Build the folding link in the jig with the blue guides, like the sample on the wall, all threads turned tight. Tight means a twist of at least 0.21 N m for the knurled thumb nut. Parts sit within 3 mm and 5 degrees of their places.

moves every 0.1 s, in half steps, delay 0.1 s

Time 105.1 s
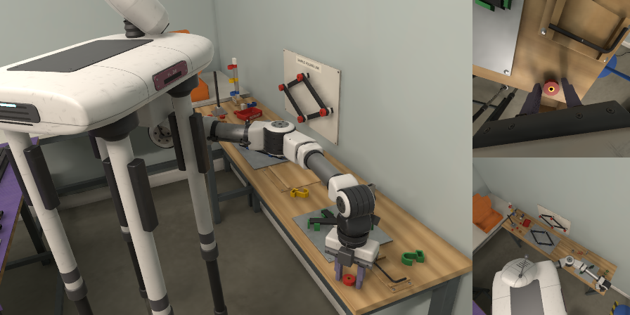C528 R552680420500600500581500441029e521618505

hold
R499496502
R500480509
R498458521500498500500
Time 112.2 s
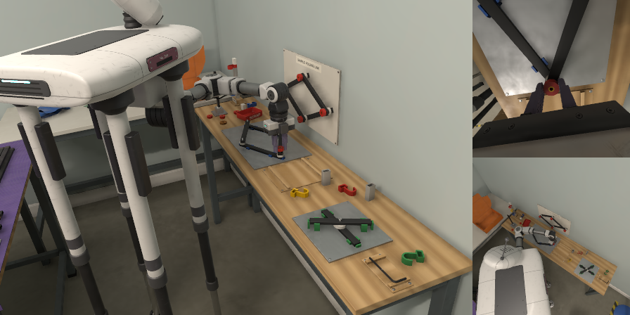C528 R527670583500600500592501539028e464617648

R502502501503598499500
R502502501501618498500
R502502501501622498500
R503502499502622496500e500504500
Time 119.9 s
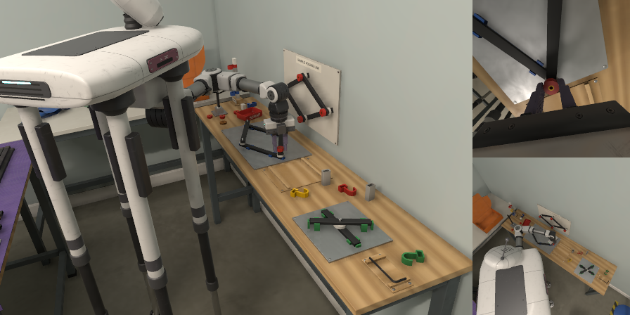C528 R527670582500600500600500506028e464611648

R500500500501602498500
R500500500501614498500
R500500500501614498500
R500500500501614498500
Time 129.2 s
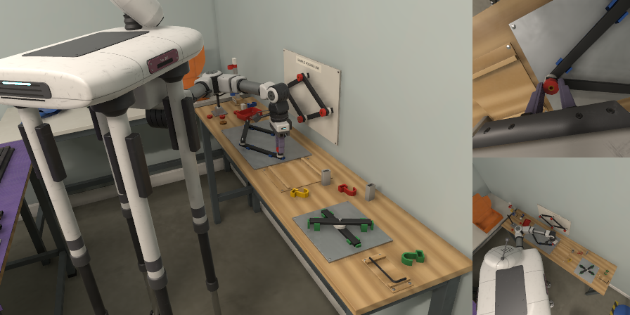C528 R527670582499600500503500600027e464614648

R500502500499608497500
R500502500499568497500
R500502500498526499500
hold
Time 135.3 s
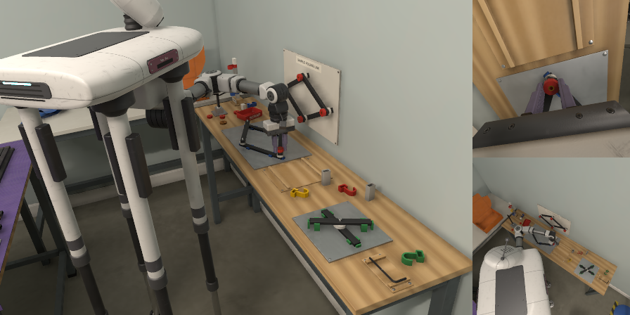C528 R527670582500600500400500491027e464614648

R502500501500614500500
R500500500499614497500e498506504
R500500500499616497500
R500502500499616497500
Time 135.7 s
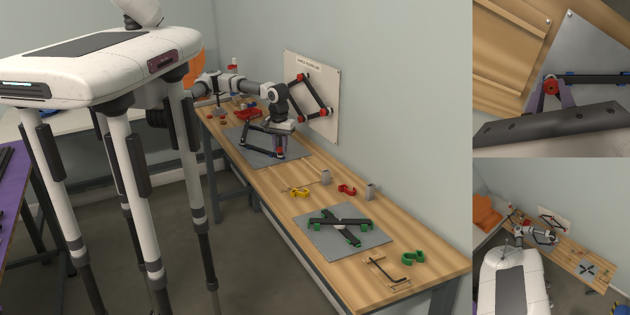C528 R527670582499600500427499568027e464614648

R500502500499616497500
R500500500499614497500
R500500500501614498500
R500502500501616498500e499506502
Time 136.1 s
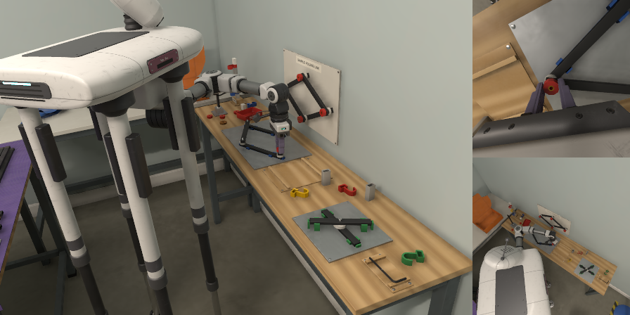C528 R527671582499600500503500600027e464614648

R500502500499608497500
R500500500499568497500
hold
R500500500500504500500
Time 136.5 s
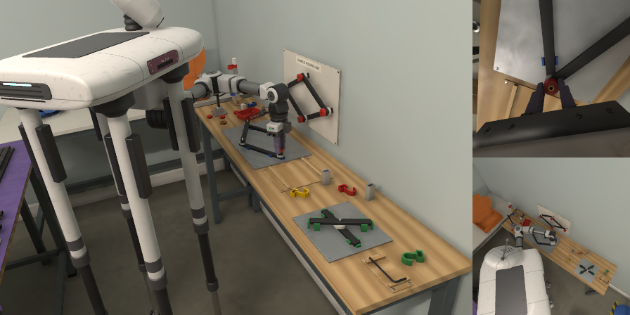C528 R527671582500600500560500580027e464615648

hold
hold
R500500500500496500510
R500500500500486500500
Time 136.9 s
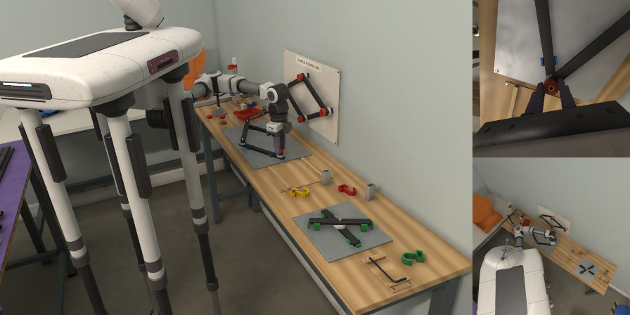C528 R527671582500600500561500580027e464615648

R500500500500448500500
R500500500500410500500e499502502
R500500500500390500500
R500500500499386502500
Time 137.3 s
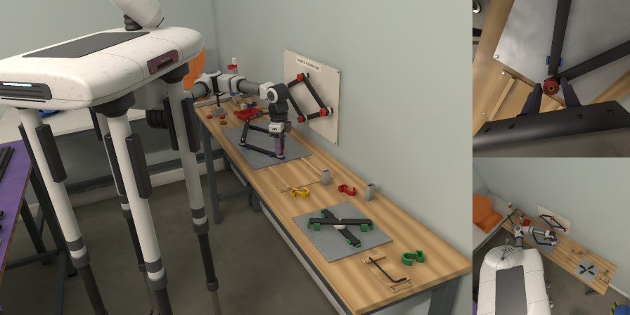C528 R527671582500600500519500598037e464615648

R500500500499386502500e502502501
R500500500499386502500
R500500500499386502500
R500500500500386500500e499500502
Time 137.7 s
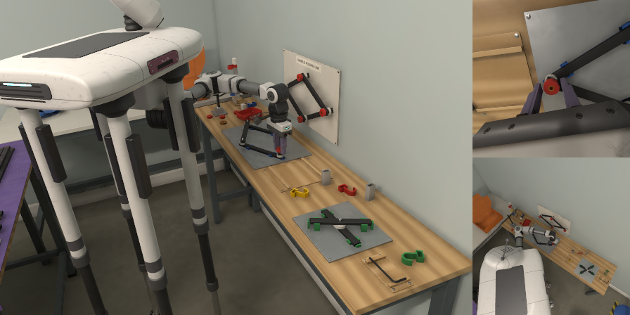C528 R527671582500600500439500579037e464614648

R500500500500386500500
R500500500499386502500
R500500500497386501500e499500502
R500500500500386500500
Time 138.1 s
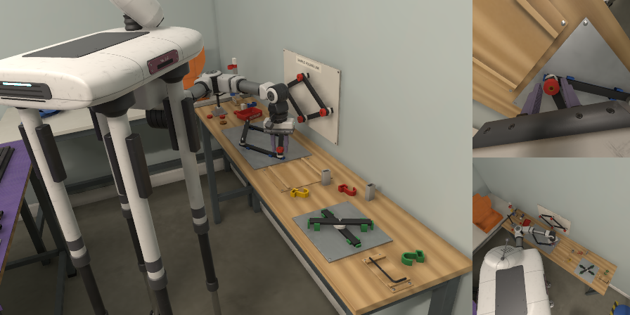C528 R527671582500600500400500508037e464614648

R500500500500386500500e499502502
R500500500499386502500
R500500500497386501500
R500500500499386502500e499500502
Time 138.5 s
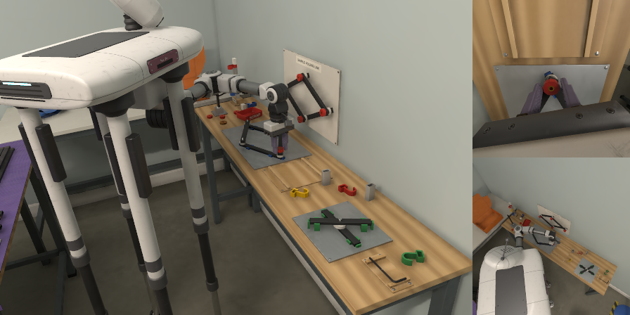C528 R527671582500600500428500431037e464614648

R500500500499384502500
R501500498500384500500
R500500500500386500500e501502503
R500500500499386502500
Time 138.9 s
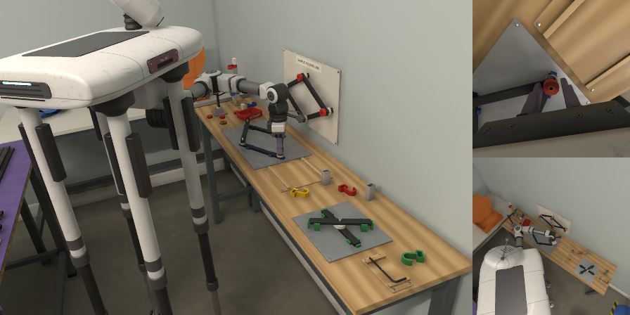C528 R527671582500600500504500400037e464614648

R500500500499386502500
R500500500499386502500
R500500500499386502500e499504502
R500500500500386500500
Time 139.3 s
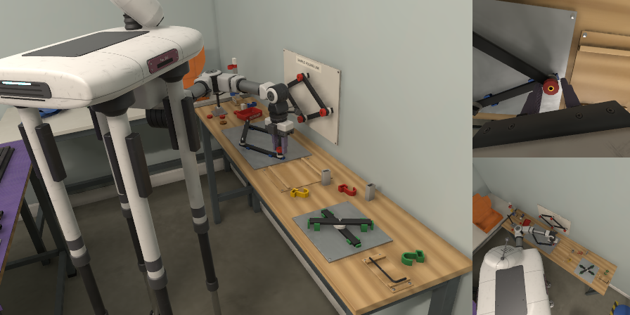C528 R527671582500600500577500436037e464614648

R500500500500386500500
R500500500499394502500
R500500500499432502500
hold
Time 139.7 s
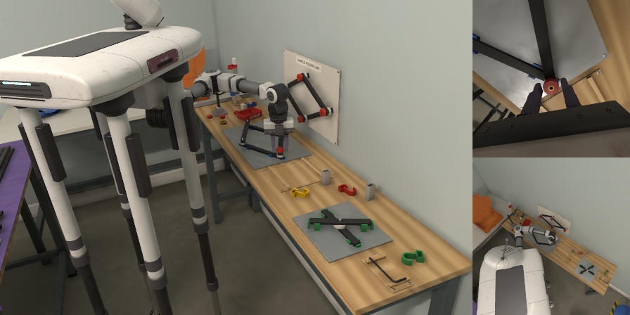C528 R527671582500600500600500509037e464613648

R500500500500496500500
hold
hold
R500500500500500500463
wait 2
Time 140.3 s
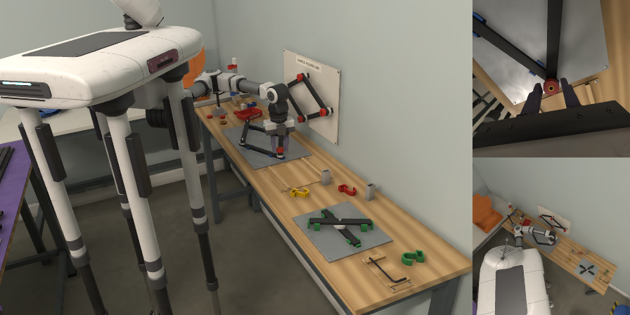C528 R527671582500600500599500514037e464613648

hold
hold
hold
R500500500500508500500
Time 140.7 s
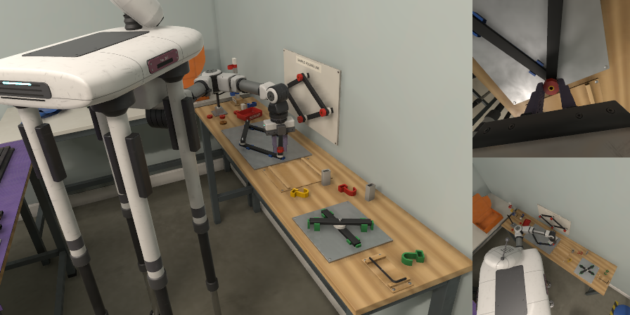C528 R527671582500600500599500514027e464613648

R500500500500548500500
R500500500501592498500e500508500
R500500500501612498500
R500500500501616498500
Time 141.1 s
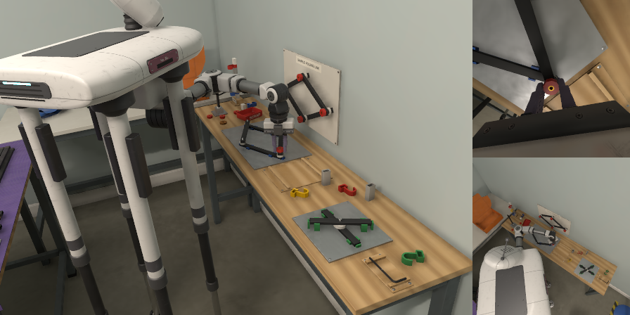C528 R527671582500600500591500460027e464614648

R502500501501616498500
R502500501499616497500
R500500500499616497500
R500500500501616498500
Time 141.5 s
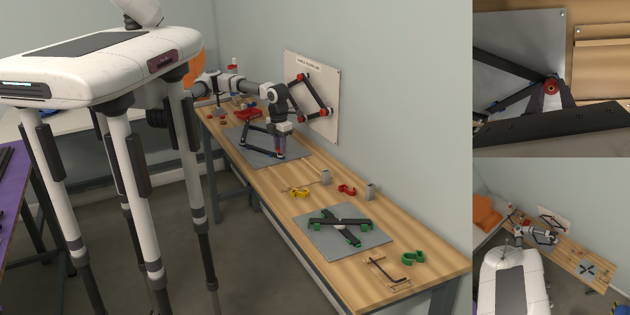C528 R527671582500600500530500405027e464613648

R500500500501616498500e501506503
R500500500500616500500
R501500498501616498500
R501500498501616498500
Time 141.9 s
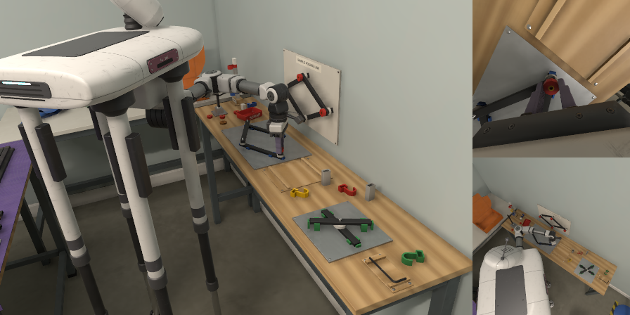C528 R527671582500600500448500415027e464614648

R501500498501616498500
R500500500500618500500
R500500500501618498500e499506502
R501500498501616498500
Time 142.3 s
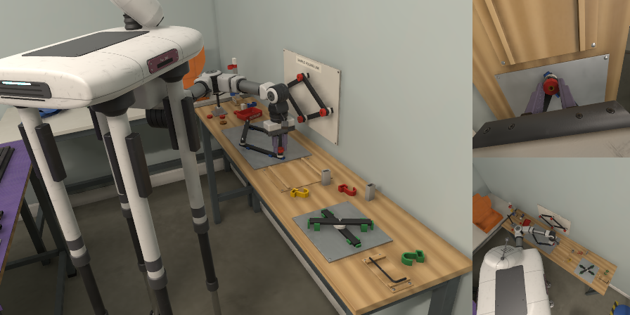C528 R527671582500600500401500484027e464614648

R501500498501616498500
R500500500499618497500
R500500500499620497500
R500500500501612498500
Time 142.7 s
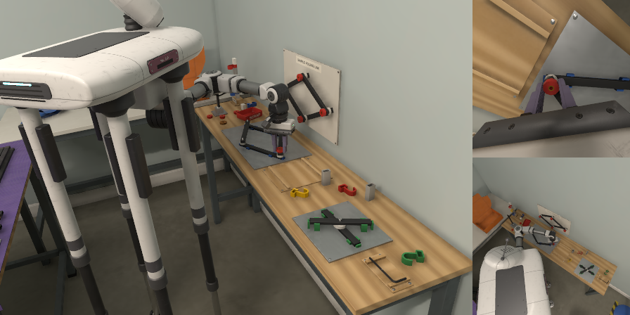C528 R527671582500600500422500563030e464614648

R500500500501572498500
R500500500500528500500
R500500500500506500500
hold
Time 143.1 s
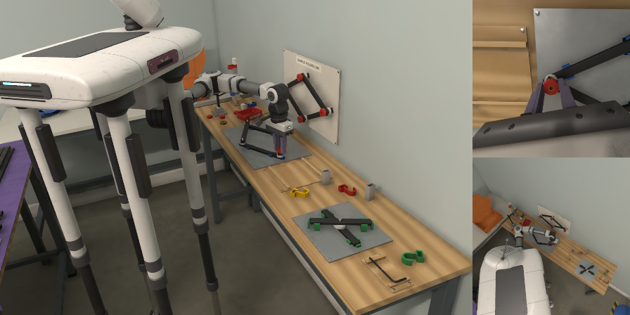C528 R527671582500600500446500584028e464614648

R500500500500506500500
R500500500500532500500
R500500500501560498500
R500500500501572498500
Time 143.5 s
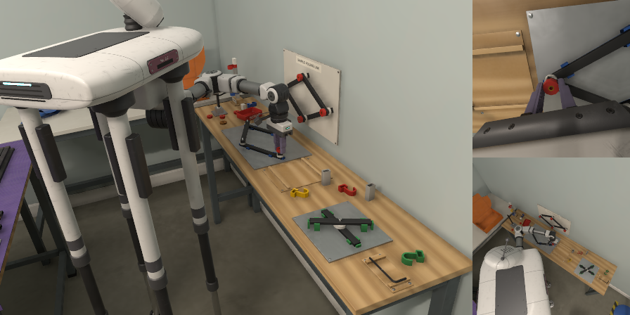C528 R527671582500600500465500594027e464614648

R498500499500572500500
R500500500500548500500
hold
R500500500500506500500
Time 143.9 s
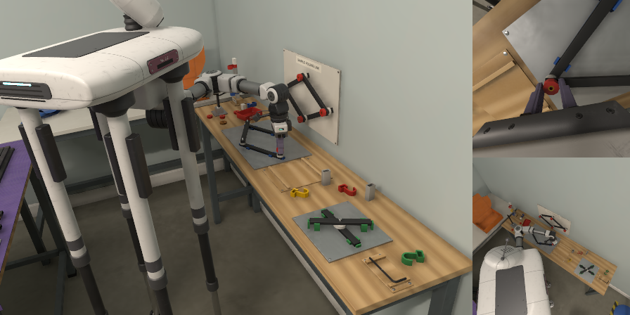C528 R527671582500600500497500600029e464614648

hold
R500500500500504500514
hold
hold
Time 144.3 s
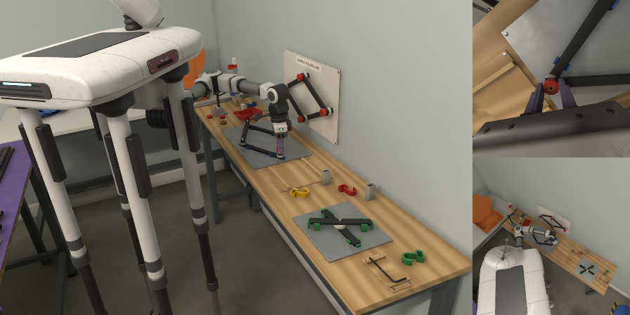C528 R527671582499600500498500600029e464614648

hold
hold
hold
R499498502500498500500
R497480507500496500500e495498502
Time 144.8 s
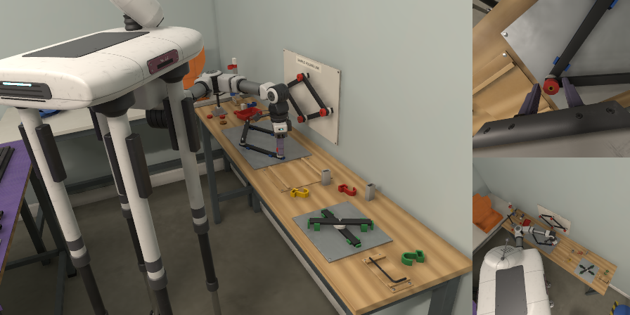C528 R527671582500600500499500600043e464614648

R490460517500490500500
R478454541500476500500
R466458566500460500500
R459474585500450500500
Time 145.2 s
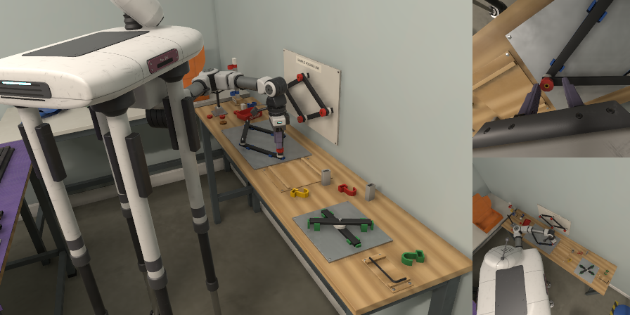C528 R524663589500600500486500599043e455610651

R453492593500446500500
R451500596500444500500
R451500596500444500500
R451500596499446502500
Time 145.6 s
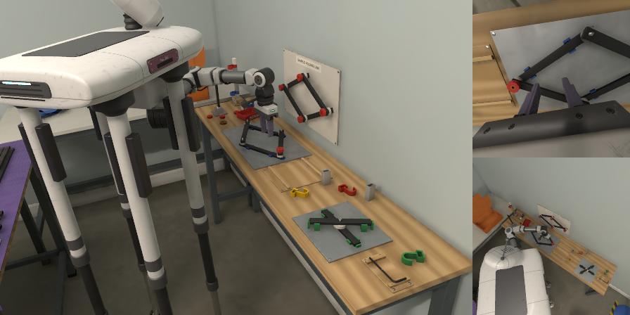C528 R514661608500600500448500586043e434610656

R451500596499446502500
R451500596500444500500
R451500596500444500500
R451500596500444500500e427508491
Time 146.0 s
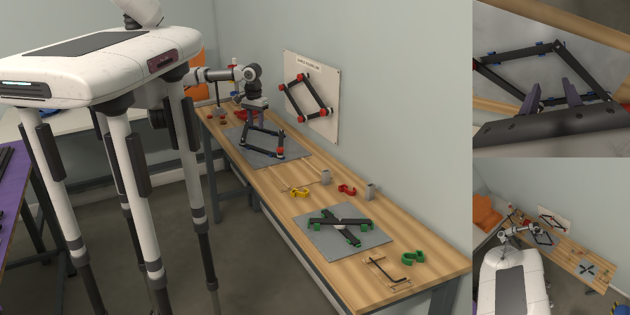C528 R504661629500600500418500558043e415610656

R451500596500444500500
R453500597502444501500
R451500596501444503500
R451500596499444502500
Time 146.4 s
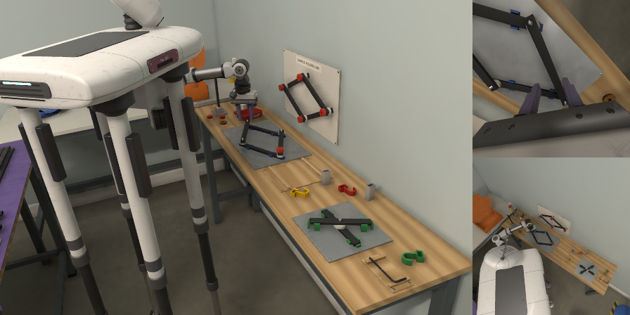C528 R493661650500600500402500519043e401611654

R451500596500446500500
R451500596500446500500
R452500595500444500500
R454500596500444500500
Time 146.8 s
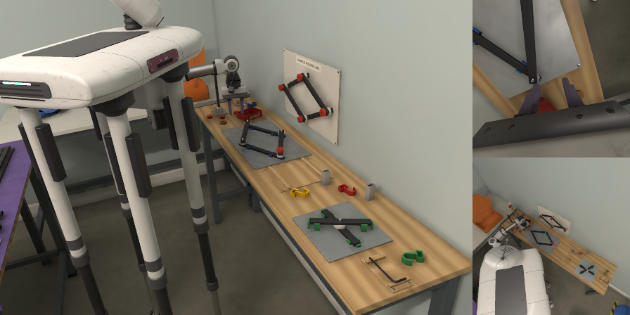C528 R483661671500600499402500478043e394610651

R453502597500446500500
R452514595502452501500
R454526591502458501500
R462534579500470500500
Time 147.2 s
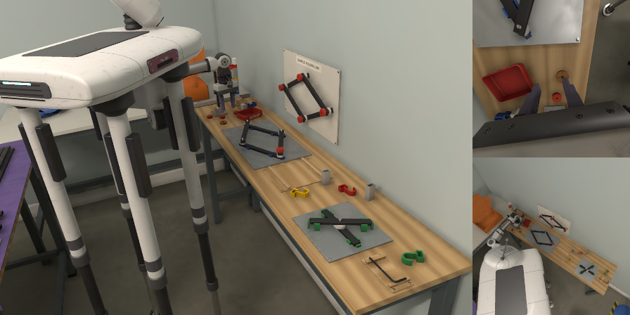C528 R473663691500600499417499443043e392611650

R470540563501480498500
R478534545503490499500
R486524529502494501500
R494512513
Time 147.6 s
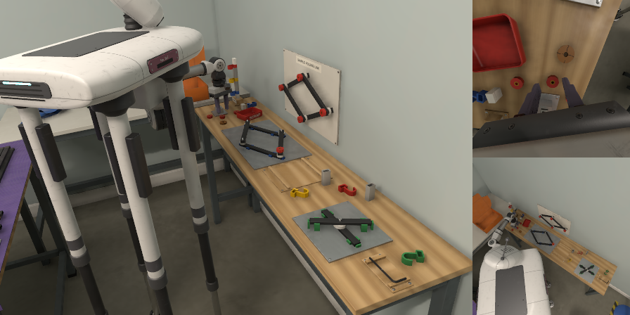C528 R467670703500600500426500433043e392614651

hold
R500500500
hold
R500504500
R499518497
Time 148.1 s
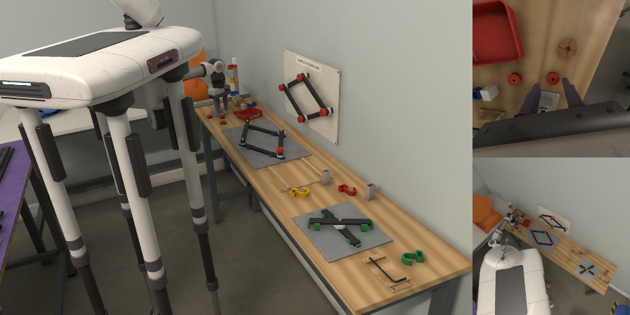C528 R466671704500600500426500432043e392614651

R496534494500502500500
R498538495
R499532497e495524496
R501518498
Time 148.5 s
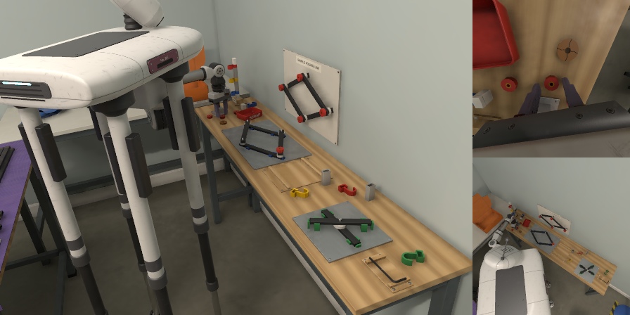C528 R466678703500600500426500433043e392619650

R500506500
hold
hold
hold
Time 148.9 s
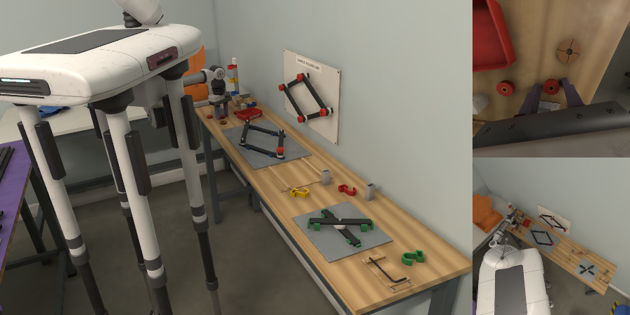C528 R466679703500600500426500433043e392619650

hold
R500500500500500500460
R500500500500500500460
R500500500500500500460
hold
R500500500500500500468
hold
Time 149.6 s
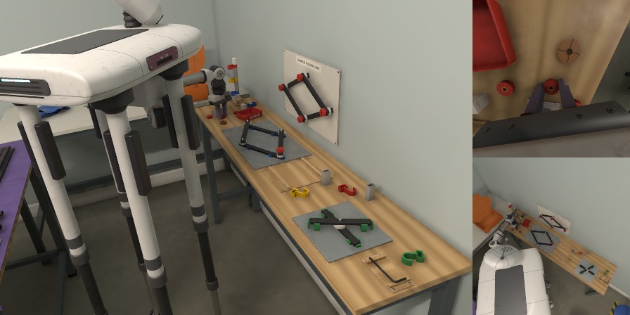C528 R466679703500600500426500433027e392619650

R503490495
R508472488
R518450480500496500500
R528434469500494500500
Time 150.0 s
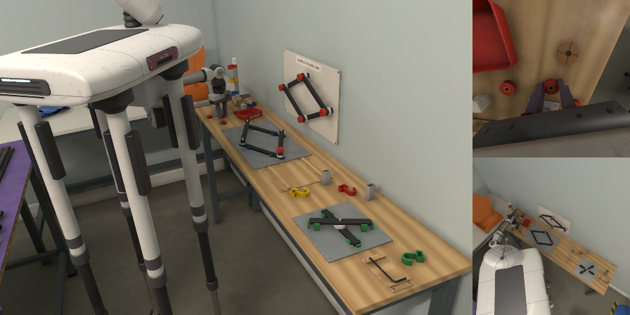C528 R467675702500600500426500433027e392616650

R540432453500490500500
R553446441498482499500
R562466430498476499500
R568486424497472501500
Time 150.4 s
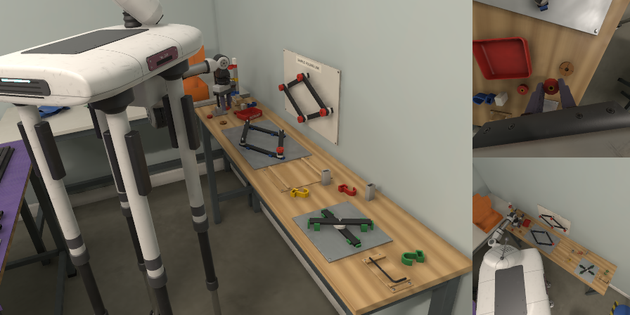C528 R476663691500600500434500425027e395611652

R570496423499470502500
R570500423500470500500e545502513
R570502423498470499500e543510512
R571502421498468499500
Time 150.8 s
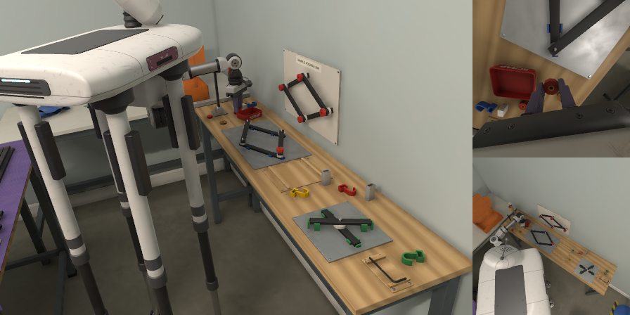C528 R491662674500600501451500413027e404611654

R571500421500468500500
R569502420500470500500
R570500423498470499500
R570500423498468499500
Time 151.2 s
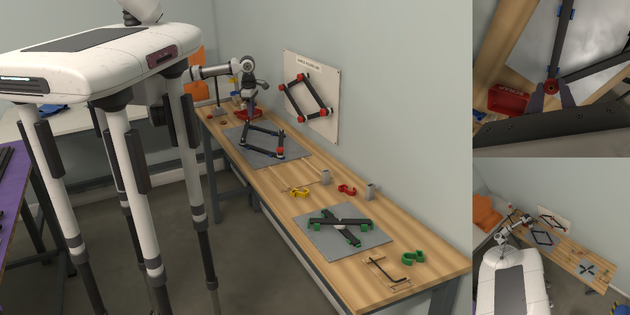C528 R506662657500600501472500404027e417610656

R569500422498468499500
R569500422498470499500
R563504428500472500500
R556514438499478502500e565506494
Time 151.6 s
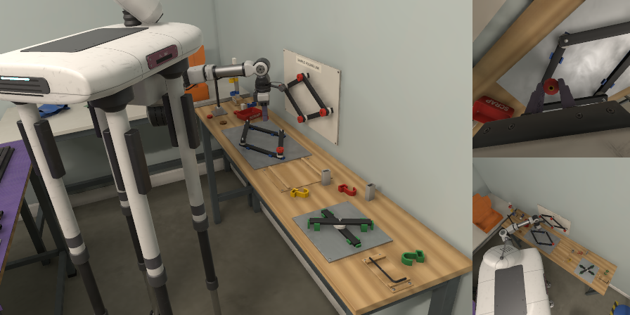C528 R521662641500600500495500400027e433608656

R542520454500484500500e554516493
R528520469498492499500e534516499
R515512483498496499500
R505508494
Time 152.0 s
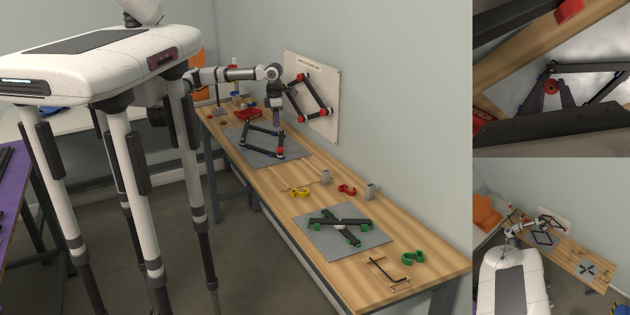C528 R529666632500600500505500400027e441611655

hold
hold
hold
R513504502
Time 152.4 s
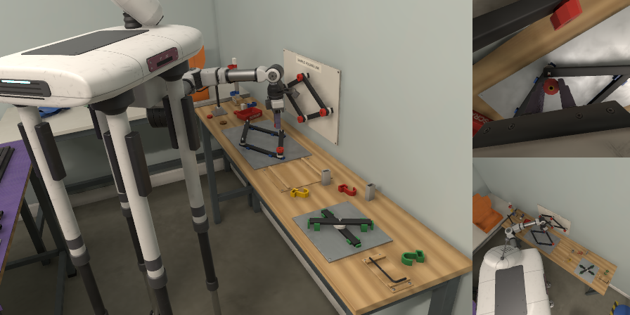C528 R529666632500600500505500400027e441611655

R523510502500502500500
R521512501
R511510501
R504508502
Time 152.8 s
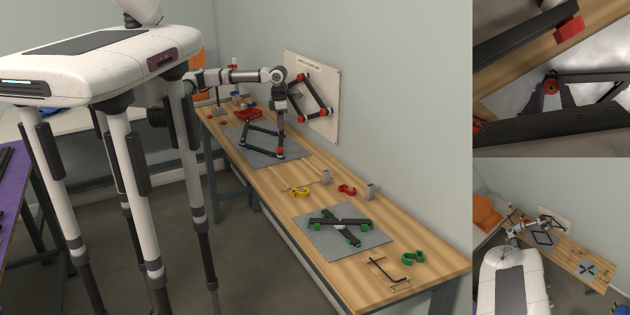C528 R533668632500600500504500400027e445612654

R502508501
R500510500
R500508500
hold
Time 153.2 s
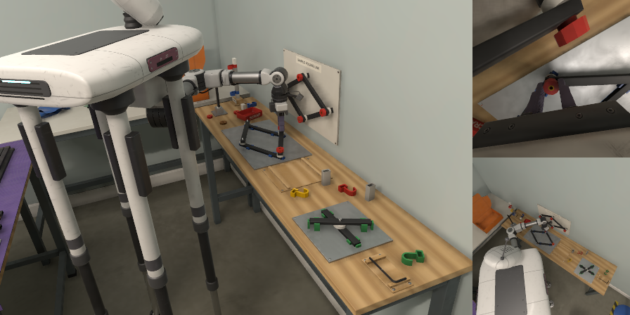C528 R533670632500600500504500400027e445613654

R500504500500500500500
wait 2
R500504500500546500500
R499506502501592498500
R501504503501610498500
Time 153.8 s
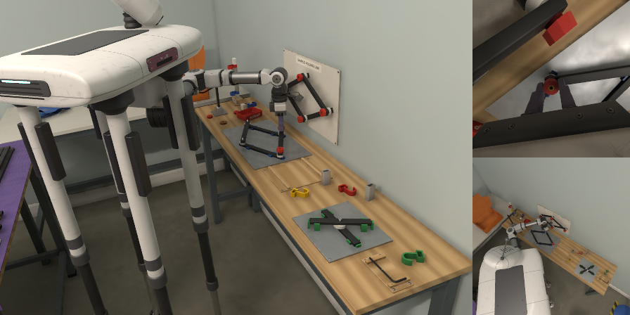C528 R533670632501600500473500404027e445613654

R501504503503612499500
R502504501503612499500
R502504501503612499500
R502504501501614498500
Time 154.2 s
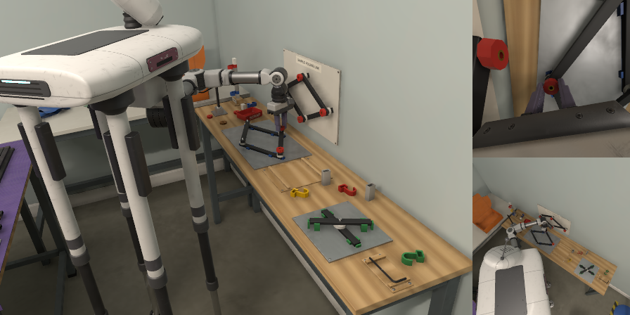C528 R533670632500600500411500454027e445612654

R502504501501614498500
R504504502501612498500
R504504502503612499500
R504504500502612496500
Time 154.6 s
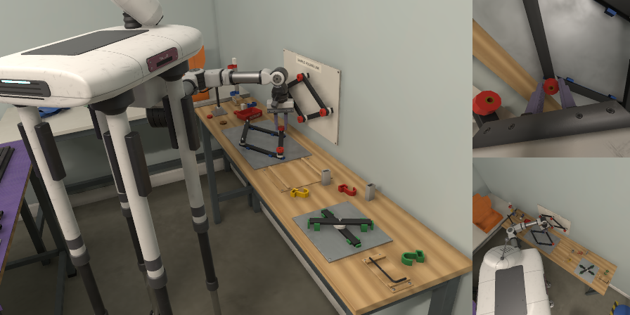C528 R534670632499600500406499533027e446612654

R504504500502614496500
R504504500502614496500
R503504499502612496500
R503504499502612496500
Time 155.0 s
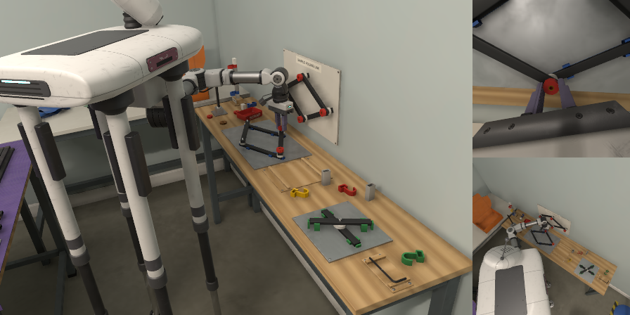C528 R534670632499600500460500592027e446612654

R503504499501606498500
R503504499501568498500
R503504499501526498500
hold
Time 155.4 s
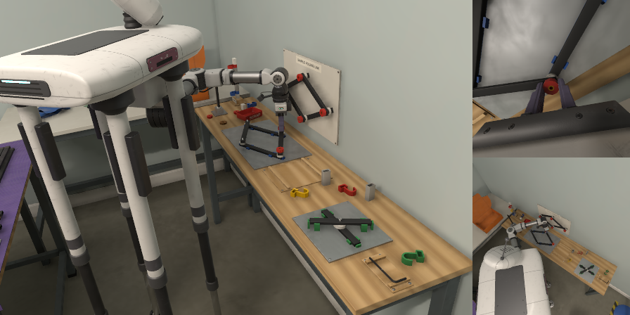C528 R534670632499600500509500600027e446611654

hold
R503504499501498498510
R503504499501488498500e499510502
R503504499498450499500
R503504499498412499500
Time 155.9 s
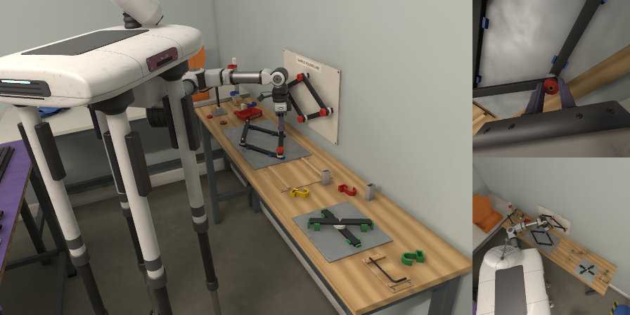C528 R534670632500600500501500600032e446613654

R500500500500394500500
R499498502499390502500
R499498502497390501500e497502501
R500500500499390502500
